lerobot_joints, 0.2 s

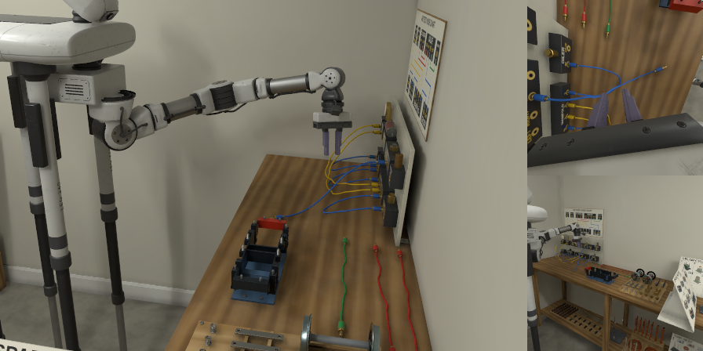R joints -47 100 80 56 78 97 56, 875 166 224, 8 -17 -98, -93 -37 -1, 25. Torso joints 685. Base. Camera 892 -1310 717, -14 92 -37, 98 17 4
{"j1.pos": -46.9, "j2.pos": 100.5, "j3.pos": 80.5, "j4.pos": 56.3, "j5.pos": 77.6, "j6.pos": 97.0, "j7.pos": 56.1, "grip.pos": 23, "t1.pos": 684.9, "forward.pos": 0.0, "left.pos": 0.0, "turn_left.pos": 0.0}

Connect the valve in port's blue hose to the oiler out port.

{"j1.pos": -49.6, "j2.pos": 98.4, "j3.pos": 79.9, "j4.pos": 61.7, "j5.pos": 77.0, "j6.pos": 98.0, "j7.pos": 66.3, "grip.pos": 23, "t1.pos": 684.9, "forward.pos": 0.2, "left.pos": 0.0, "turn_left.pos": 0.0}
